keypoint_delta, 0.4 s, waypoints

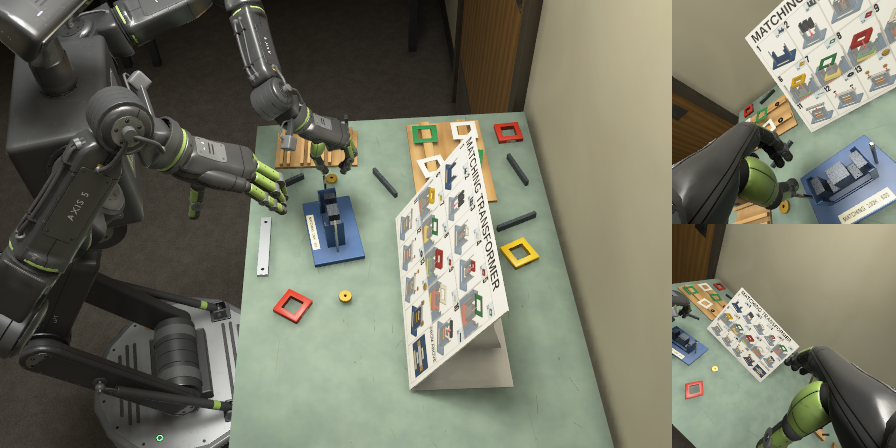R -186 735 658, 0 100 0, 97 0 22, 96, tips 15 -12 123, 21 106 124, 4 106 125, -13 107 122, -28 104 102. L -74 1081 1058, 0 100 0, -99 0 -14, 22, tips 15 -29 124, 23 -66 125, 6 -65 125, -10 -40 66, -21 -39 60. Base. Camera 1234, -5 77 64, 100 6 0

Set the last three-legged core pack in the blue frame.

R500500501 L511504600505500503496500496t500500500i501501500m500501501r500500500l500500499 B500500500
